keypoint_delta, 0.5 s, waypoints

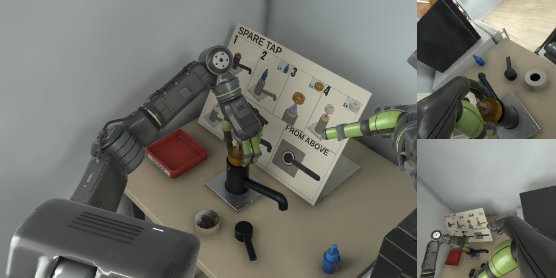R 205 490 558, -58 55 60, 79 22 57, 96, tips 15 -12 123, 21 106 124, 4 106 125, -13 107 122, -28 104 102. L 61 860 881, 0 100 0, -62 0 79, 45, tips 15 -16 124, 24 -77 125, 6 -77 126, -10 -40 66, -21 -39 59. Base. Camera 983, -1 68 73, 100 1 0

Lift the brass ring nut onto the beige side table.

R500500500 L500500500497499472502500531t501485498i499509499m500508498r500500496l500500497 B500500500
